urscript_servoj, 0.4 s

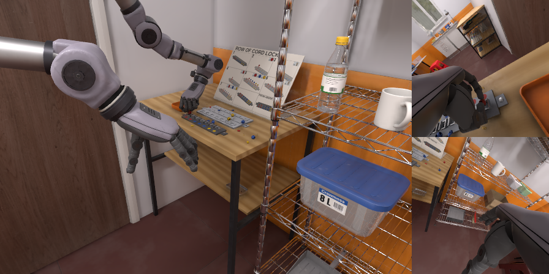R joints -58 0 137 0 -42 0, 167 -271 986, 0 0 -100, 100 0 0, 96, tips 15 -12 123, 26 105 124, 5 106 125, -16 106 122, -40 102 103. L joints 22 14 45 28 -102 -158, 347 379 826, -1 0 -100, 83 56 0, 0, tips 15 -34 109, 22 -55 110, 5 -44 67, -12 -41 59, -27 -39 54. Torso joints 655. Base. Camera 144 -726 1273, 22 86 -45, 97 -25 -1
servoj([-1.0106, -0.0003, 2.3938, -0.0007, -0.7378, 0.0007]) # right
rq_move(0) # right
set_thumb([0.015, -0.012, 0.123]) # right
set_index([0.026, 0.105, 0.124]) # right
set_middle([0.005, 0.106, 0.125]) # right
set_ring([-0.016, 0.106, 0.122]) # right
set_little([-0.040, 0.102, 0.103]) # right
servoj([0.3796, 0.2454, 0.7828, 0.4871, -1.7879, -2.7553]) # left
rq_move(255) # left
set_thumb([0.015, -0.034, 0.109]) # left
set_index([0.022, -0.055, 0.110]) # left
set_middle([0.005, -0.044, 0.067]) # left
set_ring([-0.012, -0.041, 0.059]) # left
set_little([-0.027, -0.039, 0.054]) # left
set_torso([0.655])
set_base([0.000, 0.000, 0.0000])

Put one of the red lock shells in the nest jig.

servoj([0.4155, 0.2397, 0.6891, 0.4704, -1.7351, -2.7847]) # left
set_thumb([0.016, -0.038, 0.107]) # left
set_index([0.022, -0.051, 0.109]) # left
set_ring([-0.011, -0.041, 0.059]) # left
set_base([0.000, 0.000, 0.0002])
